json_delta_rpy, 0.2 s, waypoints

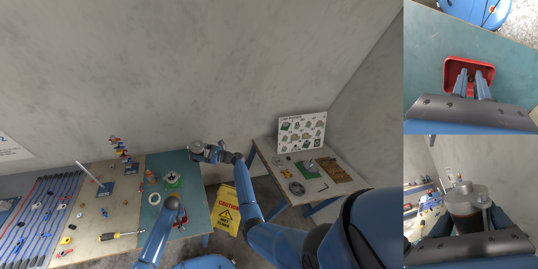R 616 -85 308, 49 87 -9, 87 -50 0, 75. L 380 74 20, 0 0 -100, -14 99 0, 19. Base. Camera 113 -16 939, 70 -13 -70, -19 -98 0

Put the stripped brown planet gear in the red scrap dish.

{"right": {"position": {"x": -1.2, "y": 0.1, "z": 3.1}, "rotation": {"roll": 0.3, "pitch": -0.3, "yaw": 0.0}, "grip": 0.69}, "left": {"position": {"x": -1.8, "y": 0.4, "z": 0.7}, "rotation": {"roll": 0.0, "pitch": -0.1, "yaw": 0.0}, "grip": 0.34}}
